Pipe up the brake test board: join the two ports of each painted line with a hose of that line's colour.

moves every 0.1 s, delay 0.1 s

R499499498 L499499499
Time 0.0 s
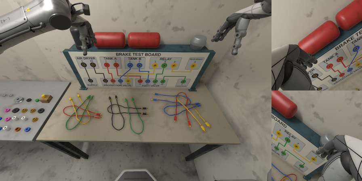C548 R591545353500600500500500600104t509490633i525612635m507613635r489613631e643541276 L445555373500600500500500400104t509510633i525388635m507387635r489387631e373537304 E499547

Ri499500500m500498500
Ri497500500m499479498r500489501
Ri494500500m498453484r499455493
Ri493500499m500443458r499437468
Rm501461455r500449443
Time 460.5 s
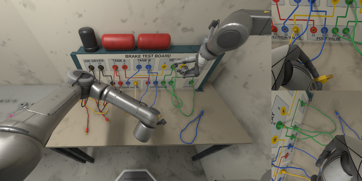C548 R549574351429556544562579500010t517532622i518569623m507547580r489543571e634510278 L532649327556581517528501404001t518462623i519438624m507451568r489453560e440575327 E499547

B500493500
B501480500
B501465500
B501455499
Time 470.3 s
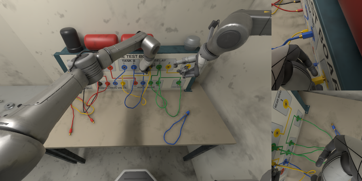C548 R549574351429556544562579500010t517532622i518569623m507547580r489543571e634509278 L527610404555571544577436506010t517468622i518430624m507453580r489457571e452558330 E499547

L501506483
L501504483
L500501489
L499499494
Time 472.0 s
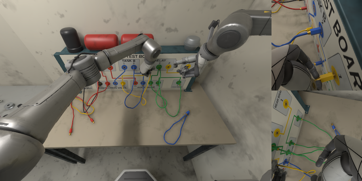C548 R549574351429556544562579500010t517532622i518569623m507547580r489543571e634509278 L527612398555571544577436506000t518460622i519440624m507453580r489457571e449560330 E499547

Lt502481491i504520488
Lt502481491i504520488m500500497r500500497
L499499500t502480491m500500497r500500497
Lt503477489i505523485m500500497r500500497
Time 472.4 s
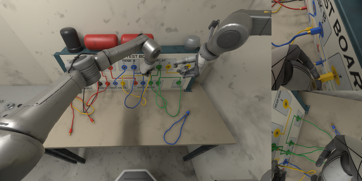C548 R549574351429556544562579500010t517532622i518569623m507547580r489543571e634509278 L527612398555571544577436506000t518458621i520440623m507453575r489457567e449560330 E499547

Lt503475488i505525483m500500497r500500497
Lt503472485i506528480m500500497r500499497
Lt504469483i507530477m500500497r500499497
Lt504468482i507531476m500500497
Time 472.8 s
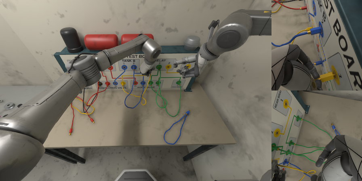C548 R549574351429556544562579500010t517532622i518569623m507547580r489543571e634510278 L527612398555571544577436506000t518458621i519440623m507453571r489456563e449560330 E499547

L498498500t504468482m500499497r500499498
L498496498t504468482
L497495497t504468481m500499499r500499499e501502500
L498495501t504468481r499498499
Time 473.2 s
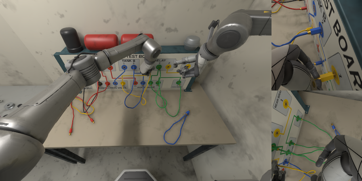C548 R549574351429556544562579500010t517532622i518569623m507547580r489543571e634509278 L527611398555571544577436506000t518457622i519440623m507452568r489455561e448560330 E499547

L498497507t504468481
L498497513t504468481
L497498517t504468481
Lt504468482
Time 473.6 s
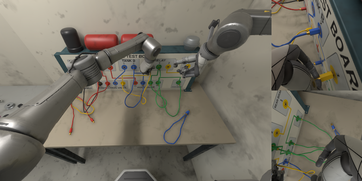C547 R549573352429555544562579500010t517532622i518569623m507547580r489543571e634510280 L527611401555571544577436506000t518457621i519439623m507452568r488453560e451560332 E499547

L496500515t504469482
Lt504469482
L497499512t504469482i508532476
L497499511t504469482
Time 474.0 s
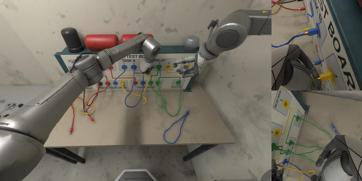C547 R549574352429556544562579500010t517532622i518569623m507547580r489543571e634510281 L528611402556571544577436506000t518457621i519439623m507452568r488453560e451560332 E499547

L497499506t504469482
L497499502t504469482
L497499501t502477488i505524484m500500502r501501503
Lt500494497i502508495m500502507r501501505
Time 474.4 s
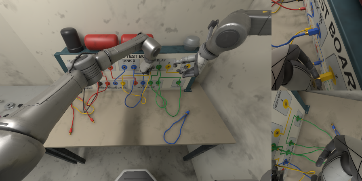C548 R549574352429556544562579500010t517532622i518569623m507547580r489543571e634510279 L527611400555570544577436505000t518458621i519440623m507452568r489453561e450560331 E499547

L497498501t499506501i500495500m500501508r501503508
Lt499508501i499493501r500501506
Lt498508502i498493501m499499506r500501505
Lt499508502i499497501r500501504
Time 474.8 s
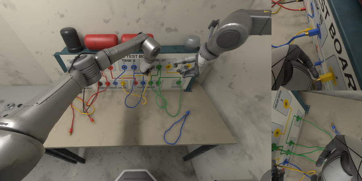C548 R549574351429556544562579500010t517532622i518569623m507547580r489543571e634509278 L527611400555570545577436506003t518463621i519434624m507453576r489455568e450560330 E499547

Lt500502500
Lt500499500i500501500m500500501
hold
hold
